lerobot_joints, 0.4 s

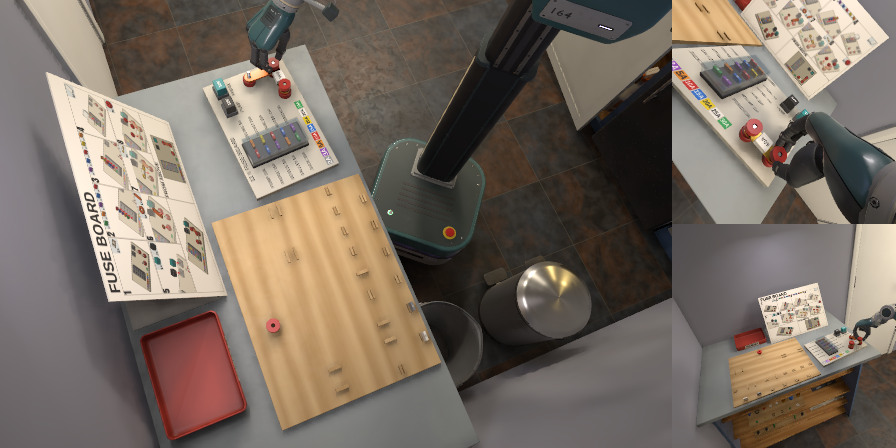R joints -49 14 58 113 57 -54 -17, 146 -524 59, 0 1 -100, 88 -47 0, 19, tips 14 30 124, 24 64 125, 8 63 125, -10 40 63, -21 39 57. Torso joints 871. Base. Camera 796 -244 1045, -32 -2 -95, -31 95 8
{"j1.pos": -49.5, "j2.pos": 13.6, "j3.pos": 58.0, "j4.pos": 113.0, "j5.pos": 57.0, "j6.pos": -53.9, "j7.pos": -17.4, "grip.pos": 20, "thumb_x.pos": 14.4, "thumb_y.pos": 29.6, "thumb_z.pos": 124.1, "index_x.pos": 24.0, "index_y.pos": 63.8, "index_z.pos": 125.2, "middle_x.pos": 8.0, "middle_y.pos": 62.9, "middle_z.pos": 125.1, "ring_x.pos": -9.8, "ring_y.pos": 40.0, "ring_z.pos": 62.6, "little_x.pos": -20.7, "little_y.pos": 38.8, "little_z.pos": 56.6, "t1.pos": 871.4, "forward.pos": 0.0, "left.pos": 0.0, "turn_left.pos": 0.0}

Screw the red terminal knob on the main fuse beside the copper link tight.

{"j1.pos": -40.8, "j2.pos": 6.2, "j3.pos": 58.9, "j4.pos": 118.6, "j5.pos": 34.7, "j6.pos": -60.1, "j7.pos": 4.0, "grip.pos": 2, "thumb_x.pos": 20.8, "thumb_y.pos": 71.0, "thumb_z.pos": 103.4, "index_x.pos": 20.7, "index_y.pos": 43.1, "index_z.pos": 116.4, "middle_x.pos": 5.4, "middle_y.pos": 43.2, "middle_z.pos": 115.3, "ring_x.pos": -9.8, "ring_y.pos": 41.0, "ring_z.pos": 57.8, "little_x.pos": -20.6, "little_y.pos": 39.6, "little_z.pos": 52.8, "t1.pos": 871.7, "forward.pos": 0.0, "left.pos": 0.0, "turn_left.pos": 0.0}
